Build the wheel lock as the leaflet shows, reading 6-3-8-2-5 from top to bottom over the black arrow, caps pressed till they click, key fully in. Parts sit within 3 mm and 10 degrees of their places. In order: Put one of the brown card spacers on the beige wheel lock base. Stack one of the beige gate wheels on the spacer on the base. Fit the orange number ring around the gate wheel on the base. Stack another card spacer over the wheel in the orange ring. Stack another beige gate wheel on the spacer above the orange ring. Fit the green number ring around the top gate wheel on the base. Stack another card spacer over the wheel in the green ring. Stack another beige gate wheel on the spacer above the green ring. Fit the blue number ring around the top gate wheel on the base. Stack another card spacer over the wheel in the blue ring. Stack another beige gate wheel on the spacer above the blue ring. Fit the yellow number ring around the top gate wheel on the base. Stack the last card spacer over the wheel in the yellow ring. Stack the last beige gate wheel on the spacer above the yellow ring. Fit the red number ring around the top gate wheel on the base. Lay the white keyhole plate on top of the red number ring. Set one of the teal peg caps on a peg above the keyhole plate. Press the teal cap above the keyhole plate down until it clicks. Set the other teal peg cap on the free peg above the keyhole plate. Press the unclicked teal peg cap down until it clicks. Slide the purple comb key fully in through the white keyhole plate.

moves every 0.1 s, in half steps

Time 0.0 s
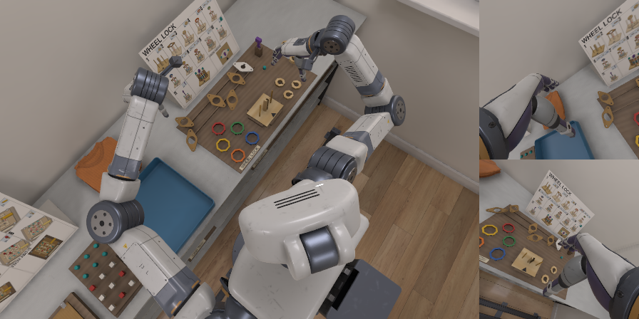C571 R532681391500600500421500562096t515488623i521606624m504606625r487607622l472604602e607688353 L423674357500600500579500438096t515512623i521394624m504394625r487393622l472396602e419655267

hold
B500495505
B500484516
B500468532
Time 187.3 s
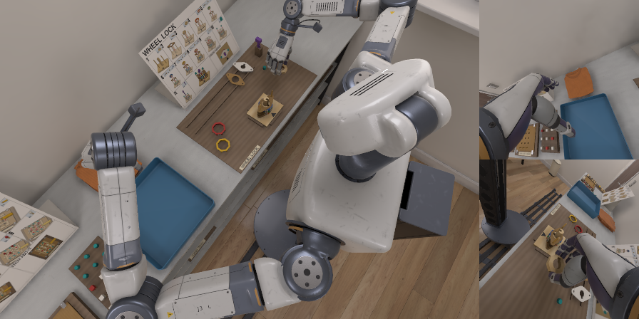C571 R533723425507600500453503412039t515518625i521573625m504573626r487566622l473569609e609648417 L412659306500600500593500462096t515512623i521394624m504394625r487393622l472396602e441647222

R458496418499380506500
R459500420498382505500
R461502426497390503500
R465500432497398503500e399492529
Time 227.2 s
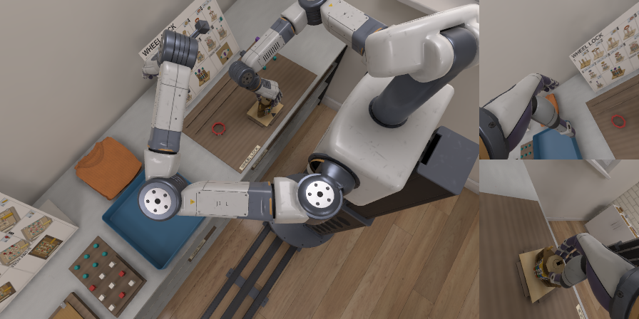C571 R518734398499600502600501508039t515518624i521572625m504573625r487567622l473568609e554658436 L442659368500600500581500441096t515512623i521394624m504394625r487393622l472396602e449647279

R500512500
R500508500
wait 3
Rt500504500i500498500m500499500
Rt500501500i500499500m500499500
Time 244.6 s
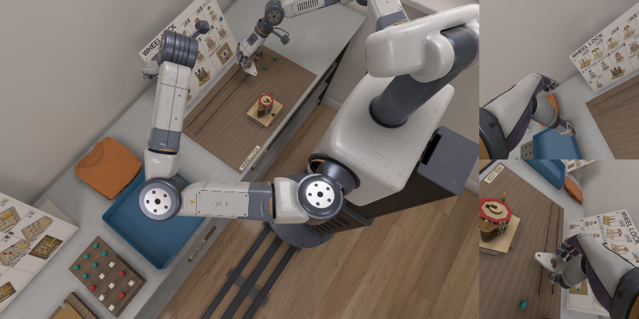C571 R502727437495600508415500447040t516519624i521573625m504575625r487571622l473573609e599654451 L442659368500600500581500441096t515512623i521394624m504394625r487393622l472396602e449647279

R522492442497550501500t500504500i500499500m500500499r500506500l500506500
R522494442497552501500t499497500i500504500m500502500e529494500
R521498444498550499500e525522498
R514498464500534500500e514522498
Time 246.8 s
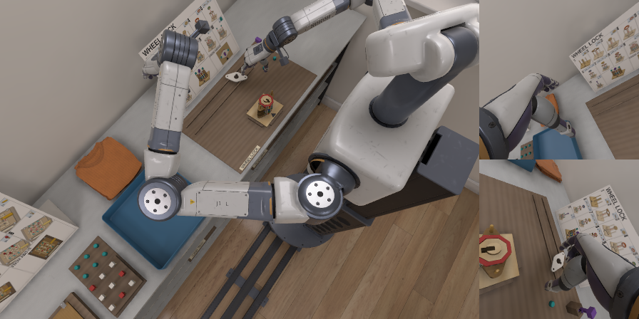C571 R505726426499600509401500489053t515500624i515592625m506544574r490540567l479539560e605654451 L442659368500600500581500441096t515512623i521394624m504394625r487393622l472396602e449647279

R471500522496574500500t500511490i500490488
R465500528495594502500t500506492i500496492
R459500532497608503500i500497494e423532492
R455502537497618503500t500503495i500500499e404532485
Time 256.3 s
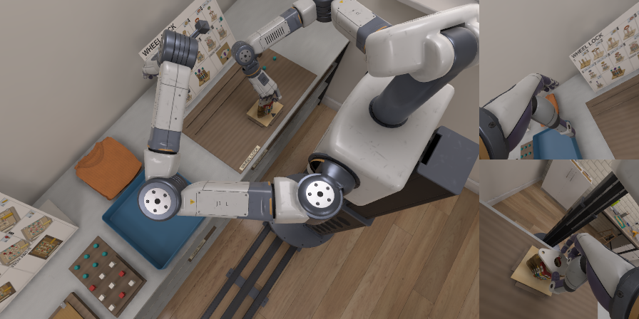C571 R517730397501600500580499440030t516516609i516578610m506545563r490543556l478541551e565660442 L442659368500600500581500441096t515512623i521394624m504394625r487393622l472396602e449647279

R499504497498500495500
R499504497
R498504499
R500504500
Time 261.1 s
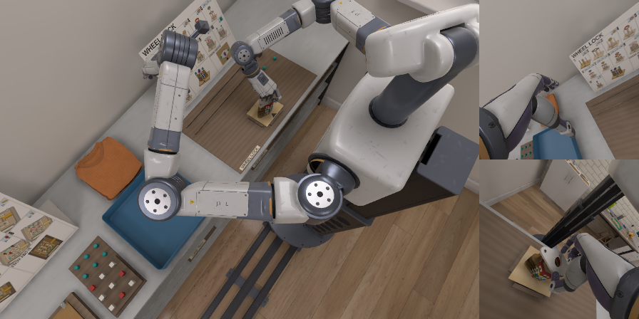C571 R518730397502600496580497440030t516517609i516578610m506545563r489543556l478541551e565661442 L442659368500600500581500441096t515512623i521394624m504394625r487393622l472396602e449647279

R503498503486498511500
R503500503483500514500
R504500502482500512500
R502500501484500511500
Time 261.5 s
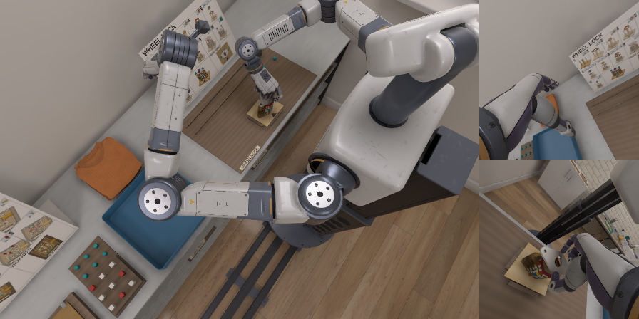C571 R518730397494599486580497441030t516517609i516578610m506545563r489543556l478541551e570663444 L442659368500600500581500441096t515512623i521394624m504394625r487393622l472396602e449647279

R500498500490498509500
hold
hold
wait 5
R500502500
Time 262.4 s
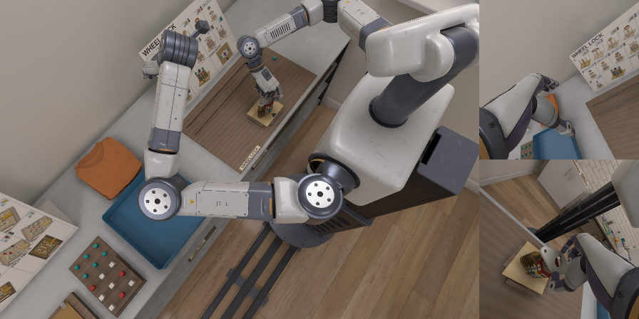C571 R518730397491598483581497441030t516517609i516578610m506545563r489543556l478541551e572664444 L442659368500600500581500441096t515512623i521394624m504394625r487393622l472396602e449647279

R500504500498500499500
R500508500
R500508500
R500508500500502500500
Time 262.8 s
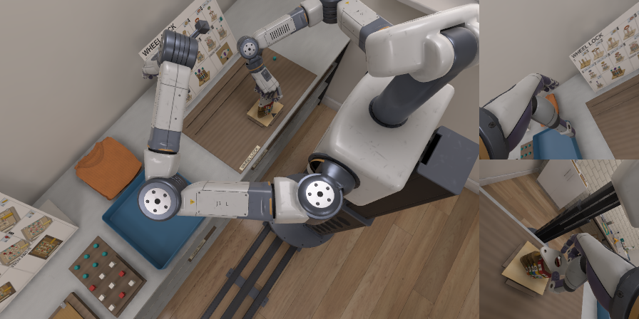C571 R518731397491598482581496442030t516517609i516578610m506545563r489543556l478541551e572664444 L442659368500600500581500441096t515512623i521394624m504394625r487393622l472396602e449647279

hold
R502504501
R500504500
R500504500
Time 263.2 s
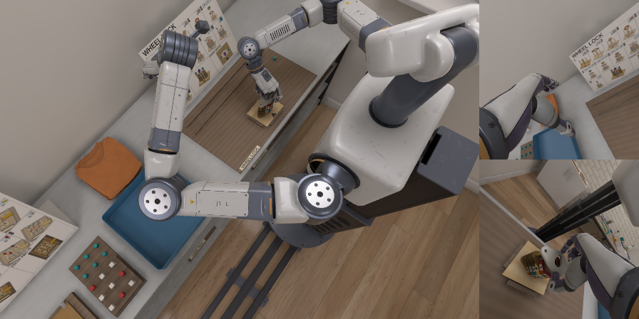C571 R518732397491598482580497441030t516517609i516578610m506545563r489543556l478541551e572665444 L442659368500600500581500441096t515512623i521394624m504394625r487393622l472396602e449647279

R500500500
hold
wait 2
Rt499505499
hold
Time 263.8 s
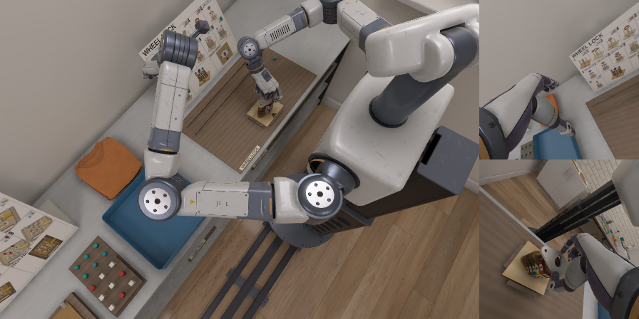C571 R518732397491598482580497441030t516517609i516578610m506545563r489543556l478541551e572665444 L442659368500600500581500441096t515512623i521394624m504394625r487393622l472396602e449647279

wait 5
R500502500
R502502501
R503502499
hold
R501502498
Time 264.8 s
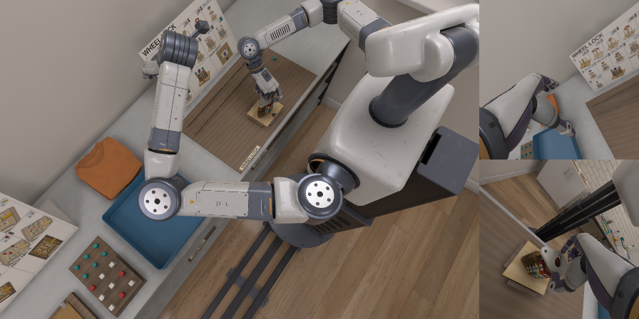C571 R518732397491598482580497441030t516516608i516577610m506545563r489543556l478541551e572665444 L442659368500600500581500441096t515512623i521394624m504394625r487393622l472396602e449647279

hold
hold
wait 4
R501498498
R501496498500498500500
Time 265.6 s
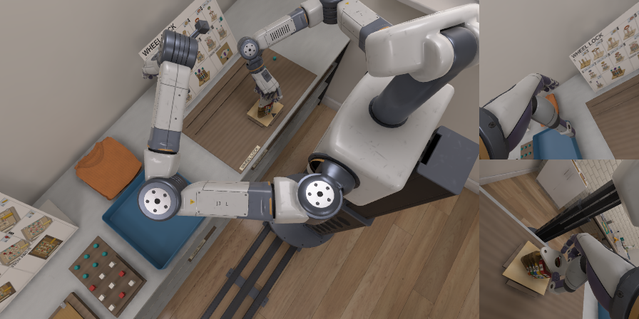C571 R518732397491598482580497441030t516516608i516577610m506545563r489543556l478541551e572665444 L442659368500600500581500441096t515512623i521394624m504394625r487393622l472396602e449647279

R501494498
R498492499
hold
hold
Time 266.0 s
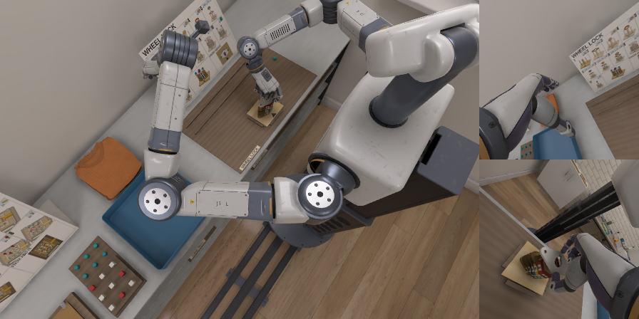C571 R518731396491598482581497441030t515516608i516577610m506545563r489543556l478541551e572664444 L442659368500600500581500441096t515512623i521394624m504394625r487393622l472396602e449647279

R500500500
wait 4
R502500501
R502500501502502501500
R502502501
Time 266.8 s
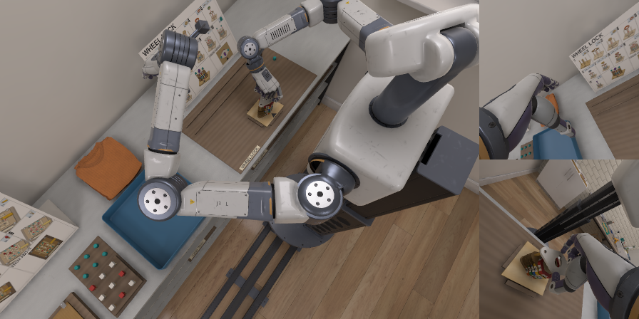C571 R518731396491598482581497441030t515516608i516577610m506545563r489543556l478541551e572664444 L442659368500600500581500441096t515512623i521394624m504394625r487393622l472396602e449647279

hold
R500504500
R500504500
R500504500
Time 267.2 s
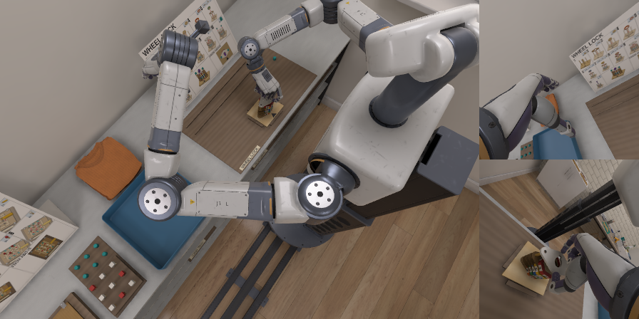C571 R518731396491598483580497441030t515516608i516577610m506545563r489543556l478541551e573665444 L442659368500600500581500441096t515512623i521394624m504394625r487393622l472396602e449647279

R500504500
R500504500
R500500500
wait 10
R499502502
R502502501
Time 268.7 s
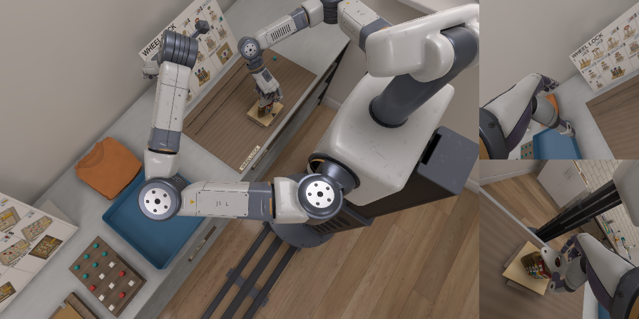C571 R518732397490598483580497441030t515516608i516578610m506545563r489543556l478541551e573665444 L442659368500600500581500441096t515512623i521394624m504394625r487393622l472396602e449647279

hold
R501502498
hold
R500504500t501506498
R500502500
hold
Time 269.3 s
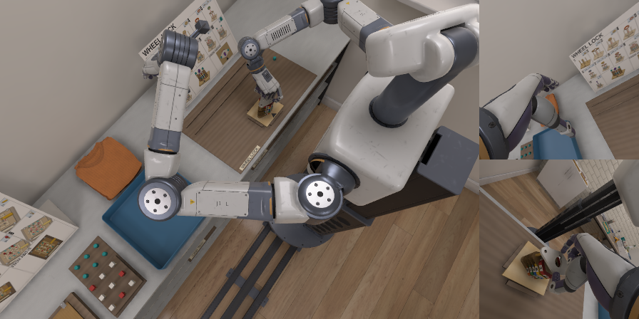C571 R518732397490598483580497441030t515517608i516578610m506545563r489543556l478541551e573665444 L442659368500600500581500441096t515512623i521394624m504394625r487393622l472396602e449647279

hold
hold
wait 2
R500498500500502500500
R500496500
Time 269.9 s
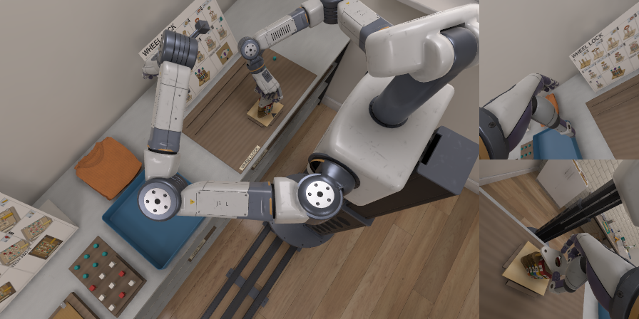C571 R518732396491598483580497440030t515517607i515578610m506545563r489543556l478541551e573665444 L442659368500600500581500441096t515512623i521394624m504394625r487393622l472396602e449647279

R500492500
R499490502499502502500
hold
hold
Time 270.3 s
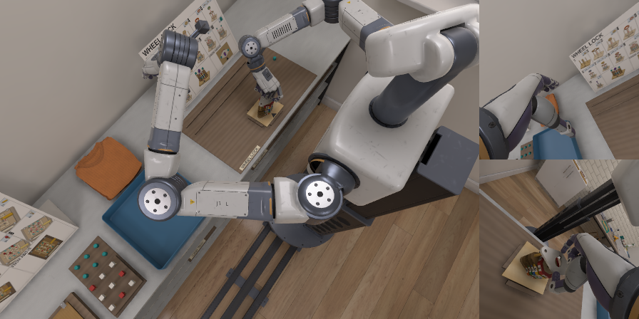C571 R518730397490598483580498439030t516517607i515578610m506545563r489543556l478541551e574664445 L442659368500600500581500441096t515512623i521394624m504394625r487393622l472396602e449647279

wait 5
R500502500499498497500
R497502501498496495500
R497504503498496495500
R497504503497496497500t501506498i501493496
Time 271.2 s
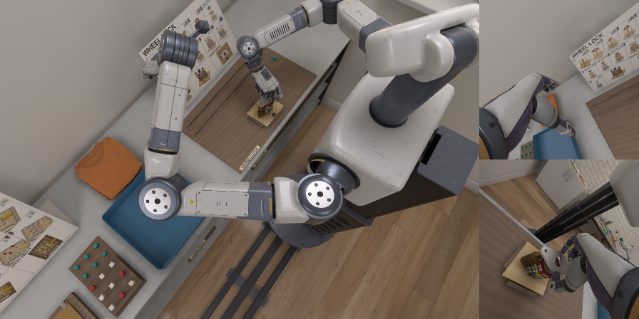C571 R518731397492598481581495441030t516517607i515578610m506545563r489543556l478541551e572665444 L442659368500600500581500441096t515512623i521394624m504394625r487393622l472396602e449647279

R499506502
R500506500
hold
R500504500
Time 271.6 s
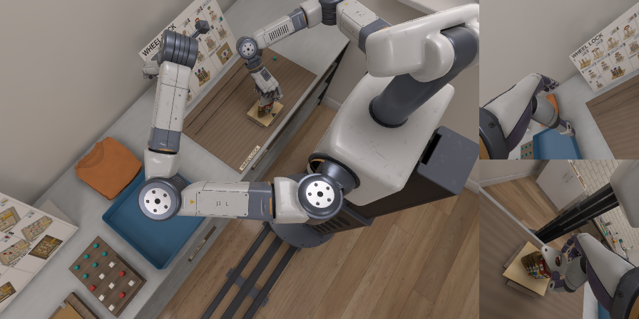C571 R518732397493598481581494442030t517517607i516579609m506545563r489543556l478541551e572665444 L442659368500600500581500441096t515512623i521394624m504394625r487393622l472396602e449647279

R500504500
R500506500
hold
R500504500
R500500500
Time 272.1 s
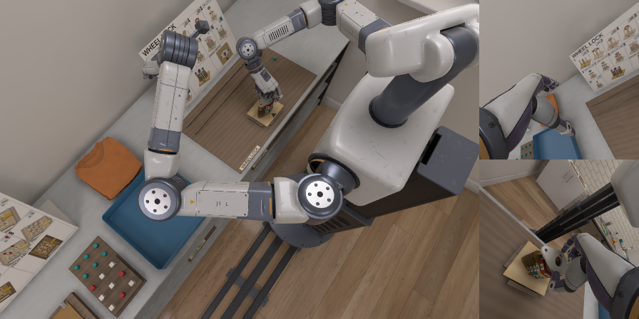C571 R518732397493598481581494442030t516517607i516579609m506545563r489543556l478541551e571666443 L442659368500600500581500441096t515512623i521394624m504394625r487393622l472396602e449647279

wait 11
R502502501
R503502499
hold
R500500500
R500502500
hold
hold
hold
hold
R501498498501500498500
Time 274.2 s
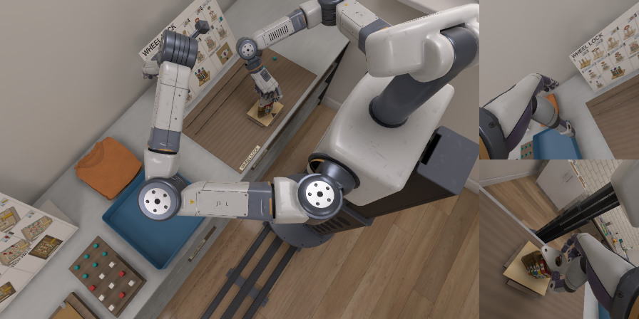C571 R518732397493598481581494442030t516517607i516579609m506545563r489543556l478541551e571666443 L442659368500600500581500441096t515512623i521394624m504394625r487393622l472396602e449647279

R500494500
R500490500503498499500
R500488500
R500490500
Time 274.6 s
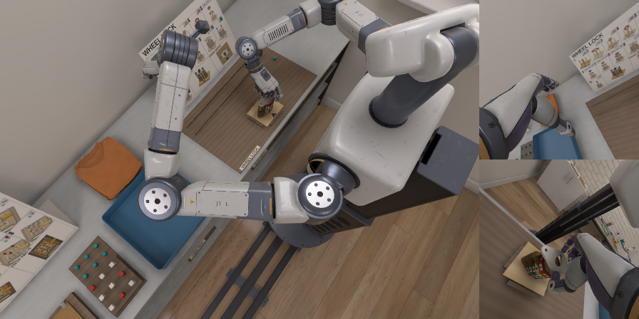C571 R518731397494598482582495442030t517517607i516579609m506545563r489543556l478541551e571665443 L442659368500600500581500441096t515512623i521394624m504394625r487393622l472396602e449647279

hold
hold
Rt498506498
hold
hold
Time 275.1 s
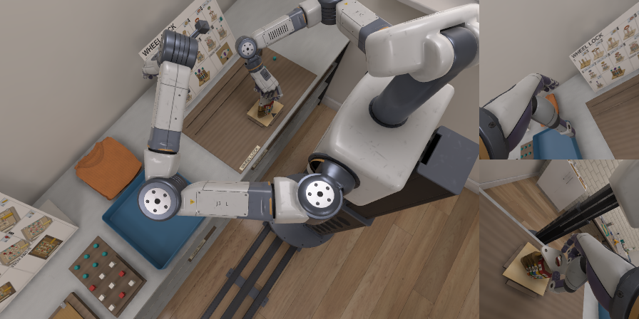C571 R518730397494598482582495442030t516517607i516579609m506545563r489543556l478541551e571665444 L442659368500600500581500441096t515512623i521394624m504394625r487393622l472396602e449647279

hold
R500502500499500502500
hold
R500504500498500504500
